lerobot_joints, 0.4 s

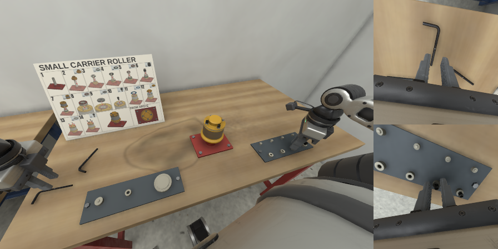R joints 108 125 -110 115 78 -90 -33, 184 -540 32, -1 0 -100, 40 -92 0, 19. L joints 98 57 -108 107 91 -78 -55, 425 259 48, 0 0 -100, 97 -26 0, 22. Torso joints 366. Base. Camera 113 -37 422, 64 -32 -70, -45 -89 0
{"right_j1.pos": 108.4, "right_j2.pos": 125.3, "right_j3.pos": -109.8, "right_j4.pos": 114.6, "right_j5.pos": 78.4, "right_j6.pos": -90.5, "right_j7.pos": -32.7, "right_grip.pos": 18, "left_j1.pos": 97.9, "left_j2.pos": 56.8, "left_j3.pos": -108.1, "left_j4.pos": 107.4, "left_j5.pos": 90.6, "left_j6.pos": -77.8, "left_j7.pos": -55.4, "left_grip.pos": 20, "t1.pos": 365.7, "forward.pos": 0.0, "left.pos": 0.0, "turn_left.pos": 0.0}

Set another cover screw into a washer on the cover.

{"right_j1.pos": 108.4, "right_j2.pos": 125.3, "right_j3.pos": -109.8, "right_j4.pos": 114.5, "right_j5.pos": 78.5, "right_j6.pos": -90.5, "right_j7.pos": -32.6, "right_grip.pos": 0, "left_j1.pos": 97.9, "left_j2.pos": 56.8, "left_j3.pos": -108.1, "left_j4.pos": 107.4, "left_j5.pos": 90.6, "left_j6.pos": -77.8, "left_j7.pos": -55.4, "left_grip.pos": 20, "t1.pos": 365.7, "forward.pos": 0.0, "left.pos": 0.0, "turn_left.pos": 0.0}
